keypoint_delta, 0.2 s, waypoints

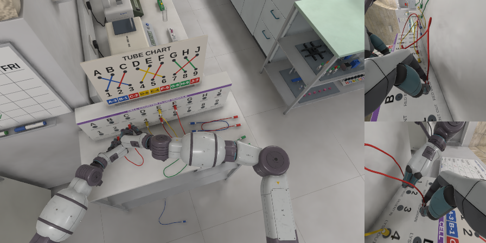R -255 960 429, -29 50 82, -95 -5 -30, 1, tips 21 41 153, 25 70 155, 9 56 79. L -333 1056 407, -22 51 83, -96 6 -29, 0, tips 21 -44 153, 24 -72 156, 9 -55 81. Base. Camera 2002, 0 90 44, 100 0 0

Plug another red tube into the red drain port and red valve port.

R501500499495499499503499502t501511497i501490497m500500500 L501499498499498501499498501t501493498i501507498m500500499 B500500500
